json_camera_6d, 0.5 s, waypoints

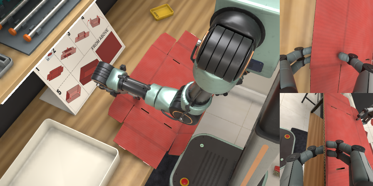R 292 -10 1413, -78 56 27, -62 -66 -41, 0, tips 0 -9 129, 12 6 130, -12 6 130. L -48 8 1367, 32 31 90, 88 25 -40, 53, tips 0 36 133, 12 -34 134, -12 -35 134. Base. Camera 1202, -5 -56 -82
{"right": {"position": [0.292, -0.010, 1.413], "rotation": [0.054, 0.489, -0.870, -0.623, -0.665, -0.412], "gripper": 0.000, "thumb": [0.000, -0.009, 0.129], "index": [0.012, 0.006, 0.130], "middle": [-0.012, 0.006, 0.130]}, "left": {"position": [-0.048, 0.008, 1.367], "rotation": [0.349, -0.918, 0.189, 0.881, 0.253, -0.399], "gripper": 0.053, "thumb": [0.000, 0.036, 0.133], "index": [0.012, -0.034, 0.134], "middle": [-0.012, -0.035, 0.134]}, "base": [0.000, 0.000, 0.000]}

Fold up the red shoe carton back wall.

{"right": {"position": [0.290, -0.015, 1.408], "rotation": [0.037, 0.466, -0.884, -0.647, -0.663, -0.376], "gripper": 0.000, "thumb": [0.000, 0.005, 0.120], "index": [0.012, -0.007, 0.122], "middle": [-0.012, -0.005, 0.124]}, "left": {"position": [-0.039, 0.018, 1.374], "rotation": [0.352, -0.916, 0.192, 0.882, 0.256, -0.396], "gripper": 0.052, "thumb": [0.000, 0.036, 0.133], "index": [0.012, -0.035, 0.134], "middle": [-0.012, -0.035, 0.134]}, "base": [0.000, 0.000, 0.000]}
